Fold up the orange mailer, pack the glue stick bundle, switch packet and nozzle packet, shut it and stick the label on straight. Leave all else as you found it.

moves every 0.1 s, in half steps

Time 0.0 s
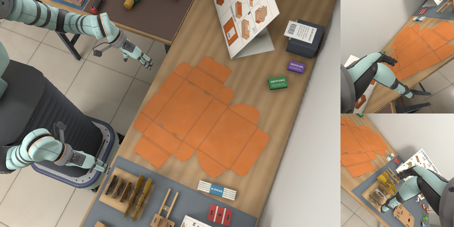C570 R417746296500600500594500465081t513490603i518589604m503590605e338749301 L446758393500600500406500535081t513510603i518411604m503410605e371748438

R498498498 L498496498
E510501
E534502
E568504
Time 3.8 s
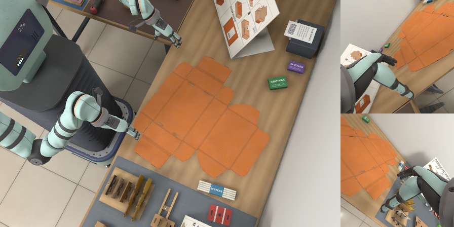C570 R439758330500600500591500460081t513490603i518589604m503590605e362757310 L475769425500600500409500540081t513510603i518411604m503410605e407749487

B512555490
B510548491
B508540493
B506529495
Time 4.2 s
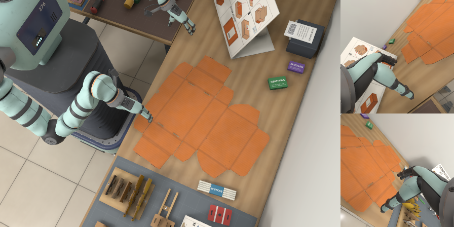C570 R450758344500600500590500457081t513490603i518589604m503590605e373757327 L488770439500600500410500543081t513510603i518411604m503410605e423749503

B504517497
hold
hold
hold
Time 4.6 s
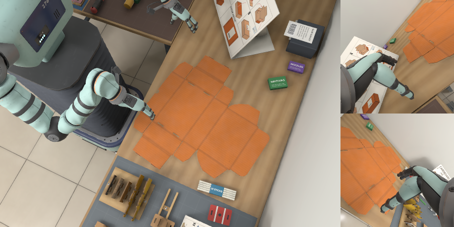C570 R451758346500600500590500457081t513490603i518589604m503590605e375757330 L489769440500600500410500543081t513510603i518411604m503410605e426749506

hold
hold
hold
hold
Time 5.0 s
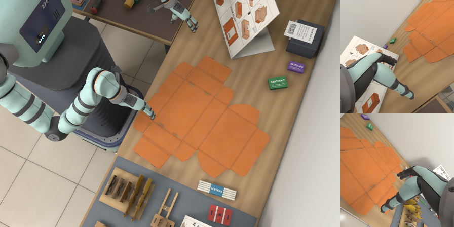C570 R451758346500600500590500457081t513490603i518589604m503590605e375757330 L489769440500600500410500543081t513510603i518411604m503410605e426749506

hold
hold
E489498
E464494
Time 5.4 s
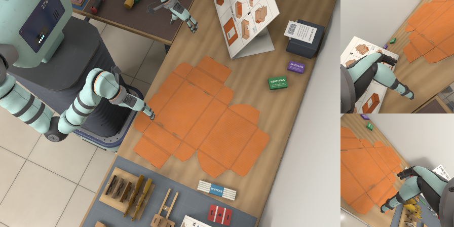C570 R451758346500600500590500457081t513490603i518589604m503590605e375757330 L489769440500600500410500543081t513510603i518411604m503410605e426749506

E431488
E399482
E376477
E366476
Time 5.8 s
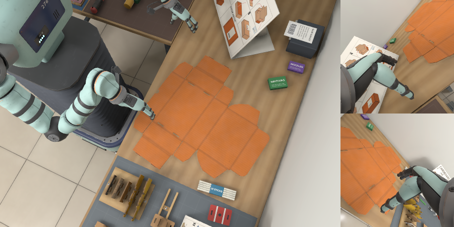C570 R451758346500600500590500457081t513490603i518589604m503590605e375757330 L489769440500600500410500543081t513510603i518411604m503410605e426749506

E370477
E389480
E420485
hold
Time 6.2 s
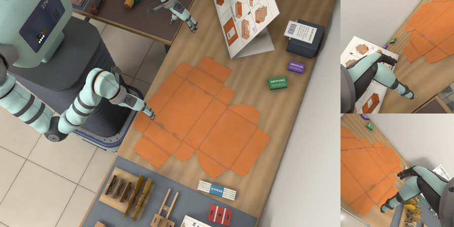C570 R451758346500600500590500457081t513490603i518589604m503590605e375757330 L489769440500600500410500543081t513510603i518411604m503410605e426749506

hold
hold
hold
hold
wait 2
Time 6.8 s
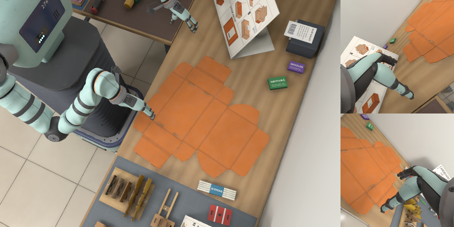C570 R451758346500600500590500457081t513490603i518589604m503590605e375757330 L489769440500600500410500543081t513510603i518411604m503410605e426749506

R499500498
R506514488502498504500
R517538470502494510500
R529564444505490511500e491484458
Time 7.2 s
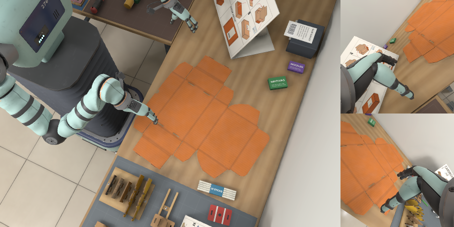C570 R454764341494600501591506460081t513490603i518589604m503590605e375756327 L489769440500600500410500543081t513510603i518411604m503410605e426749506

R535578415506490508500
R533578392504494505500
R525564389
R513542407501498497500
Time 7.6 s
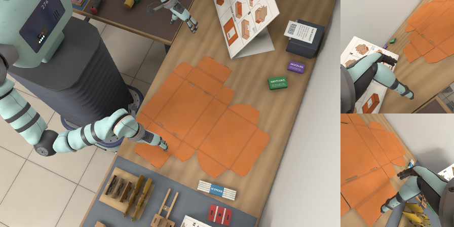C570 R460779322490599504592511463081t513490603i518589604m503590605e372751316 L489769440500600500410500543081t513510603i518411604m503410605e426749506

R505518445
R499504480498500496500
hold
hold
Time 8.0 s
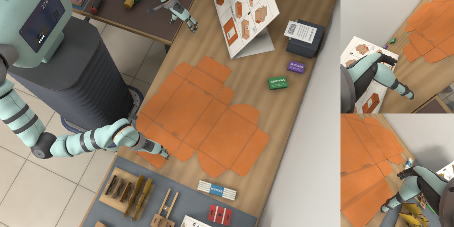C570 R461782315492600503593509464081t513490603i518589604m503590605e370750313 L489769440500600500410500543081t513510603i518411604m503410605e426749506

hold
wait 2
R496494500
hold
hold
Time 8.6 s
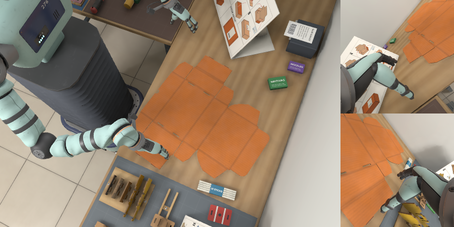C570 R461781315492600503593509464081t513490603i518589604m503590605e370750313 L489769440500600500410500543081t513510603i518411604m503410605e426749506

hold
L500498500
L507502492501502502500
L521512479500508504500
L538522464501514506500
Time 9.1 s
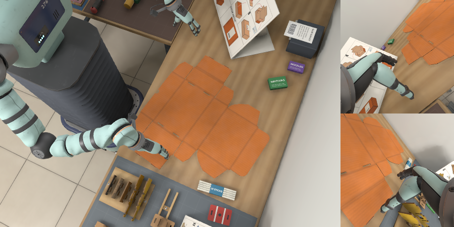C570 R461781315492600503593509464081t513490603i518589604m503590605e370750313 L493772437497600500412497547081t513510603i518411604m503410605e428749504

L556530449499518507500
L567534435499524507500
L572532424501528506500
L572526419500528504500
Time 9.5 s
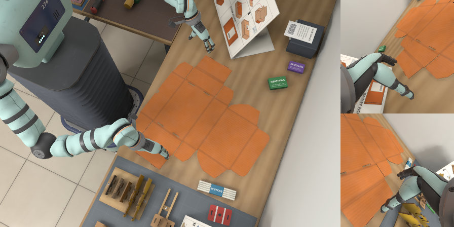C570 R461781315492600503593509464081t513490603i518589604m503590605e370750313 L508780422491600502422491562081t513510603i518411604m503410605e442747490

L568518419501526502500
L564510425503526496500e561462418
L557502438502522495500e552456429
L546496452502516495500e540460439
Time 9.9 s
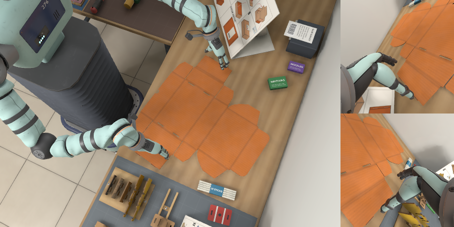C570 R461781315492600503593509464081t513490603i518589604m503590605e370750313 L522783407491599505434490575081t513510603i518411604m503410605e455740472

L532492465502512495500e529470453
L520492482502508495500e517480470
L507494492
hold
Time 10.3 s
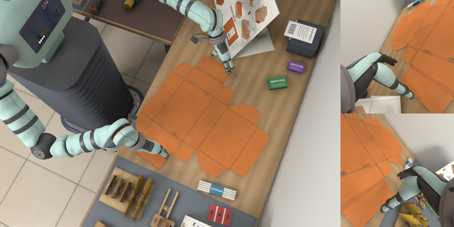C570 R461781315492600503593509464081t513490603i518589604m503590605e370750313 L526782403494600507438491578081t513510603i518411604m503410605e459735466

hold
hold
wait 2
L496494502
hold
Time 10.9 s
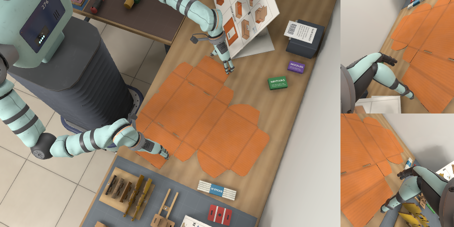C570 R461781315492600503593509464081t513490603i518589604m503590605e370750313 L526782403494600507438491578081t513510603i518411604m503410605e458735466

L496494502
hold
hold
R500506500 L500518500
R500518500 L501542497
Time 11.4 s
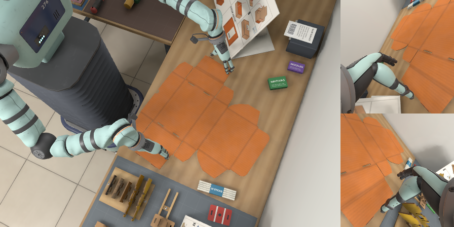C570 R461782315492600503593509464081t513490603i518589604m503590605e370750314 L526783403494600507438491578081t513510603i518411604m503410605e458735465

R499534498 L501560497
R499544498 L501570497
R501548497 L499558498
R501548497 L496540500
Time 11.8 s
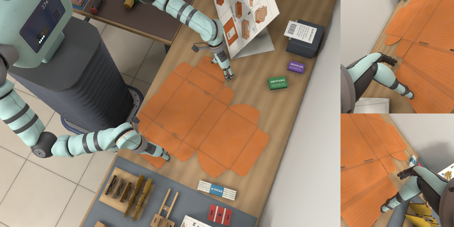C570 R461790314491600503593509464081t513490603i518589604m503590605e369752315 L526796402494600507438491578081t513510603i518411604m503410605e457737459

R500538500 L486520504501498497500
R498528501 L474506510499496498500
R496520502 L459504517500494500500
R496514502 L450502521501490502500
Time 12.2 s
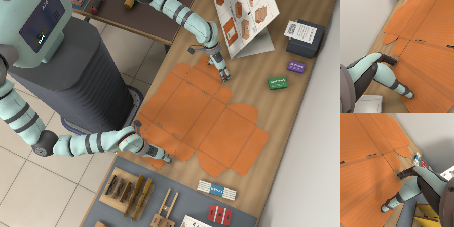C570 R461799314492600503593509464081t513490603i518589604m503590605e369753317 L522800404495600506435492576081t513510603i518410604m503407604e453742465

R492508502500496500500 L447500523501490502500m501504501
R485504501500492500500 L446500521501490502500
R476502500500488500500 L448500520502490504500m501504501
R467502500501484502500m500496501 L447502519502490504500m500504501
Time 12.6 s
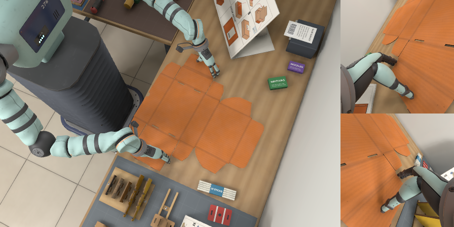C570 R459800314493600502595508469081t513490603i518590604m503593604e366753315 L511800408495600505430493571081t513510603i518410604m504409605e446748475

R462502500501482502500 L446502521501490502500i500502501
R465502501501484502500m500495502 L446502521504492503500
R471500500502488504500m500494502 L451502519504492503500m500504501
R480498501502490504500m500493502 L459500517502492504500
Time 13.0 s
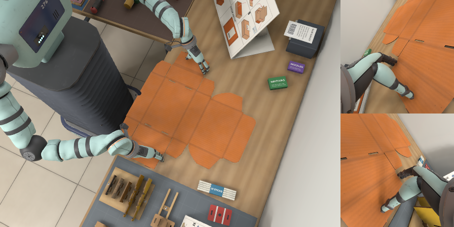C570 R452800314493600501598507480081t513490603i518590604m503593605e359753312 L500800412495600505425493565081t513510603i518410604m503410605e439752483

R487490500 L475490512
R494478501m501493501e500490487 L489478505
R498468501m500499500 L498468501m500501500
R498468501m500502499 L498468501i500499500m500498500
